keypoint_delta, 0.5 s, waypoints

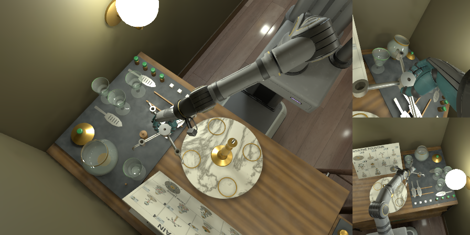R -42 832 261, -6 97 -24, -97 0 24, 32, tips 11 15 104, 20 59 105, 4 59 105. Base. Camera 1044, 0 94 34, 100 0 0

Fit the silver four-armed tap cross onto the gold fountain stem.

R631396473518500530551500477t505540484i498480493m500481492 B500500500
